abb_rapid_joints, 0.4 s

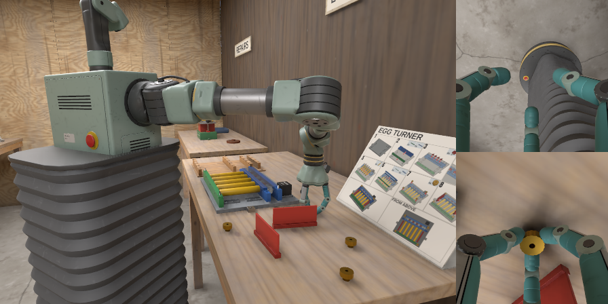R joints 103 83 -126 104 -116 79 -46, 361 -511 14, 0 1 -100, -71 -71 0, 20, tips 0 -18 146, 15 9 146, -16 9 146. L joints 89 68 -81 135 -124 119 -12, 340 301 164, 0 0 -100, 78 -63 0, 54, tips 0 35 147, 31 -18 147, -31 -18 147. Torso joints 406. Base. Camera -498 -728 387, 83 51 -21, 52 -86 -2
T_ROB_R: MoveAbsJ [102.6,82.9,-126.0,103.7,-116.3,78.8,-46.4], vmax, fine, tool0;
T_ROB_R: g_MoveTo 20.3;
T_ROB_R: Set_thumb [0.0,-17.6,146.0];
T_ROB_R: Set_index [15.5,9.2,146.2];
T_ROB_R: Set_middle [-16.3,9.3,145.9];
T_ROB_L: MoveAbsJ [89.3,68.0,-80.8,135.0,-124.2,118.7,-12.0], vmax, fine, tool0;
T_ROB_L: g_MoveTo 54.4;
T_ROB_L: Set_thumb [0.0,34.6,146.8];
T_ROB_L: Set_index [30.7,-17.8,146.7];
T_ROB_L: Set_middle [-30.5,-18.1,146.6];
Set_torso [405.6];
Set_base [0.0,0.0,0.0];

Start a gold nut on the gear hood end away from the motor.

T_ROB_R: MoveAbsJ [106.7,84.1,-123.9,105.5,-118.5,86.7,-51.5], vmax, fine, tool0;
T_ROB_R: g_MoveTo 5.6;
T_ROB_R: Set_thumb [0.0,-2.0,138.6];
T_ROB_R: Set_index [-3.6,-2.5,134.2];
T_ROB_R: Set_middle [2.9,-2.2,134.6];
T_ROB_L: Set_thumb [0.0,34.5,146.9];
T_ROB_L: Set_index [29.9,-17.6,146.0];
T_ROB_L: Set_middle [-30.2,-17.9,146.5];
